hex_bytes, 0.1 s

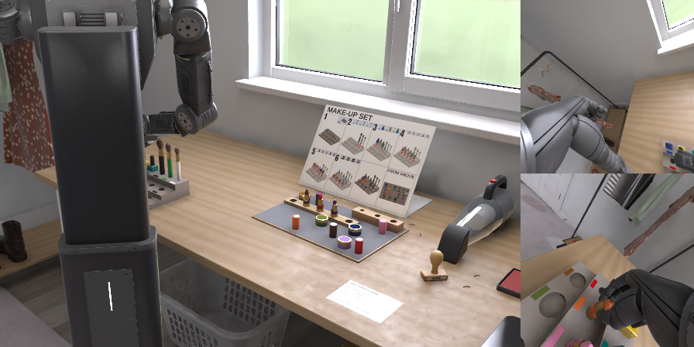R -447 677 1807, -4 100 1, -76 -4 65, 8, tips 12 29 104, 20 51 105, 5 49 105, -8 36 47, -18 35 43. L -489 160 1830, 0 100 0, 13 0 -99, 81, tips 13 10 103, 18 -89 104, 3 -90 105, -11 -90 102, -24 -88 86. Base. Camera 1511, 0 36 93, 100 0 0

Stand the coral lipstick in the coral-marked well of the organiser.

8017FD80A800800800FFF800800800800800800800800800800800800800800800800800800800800800000800800800800800800800800800800800800800800800800800800
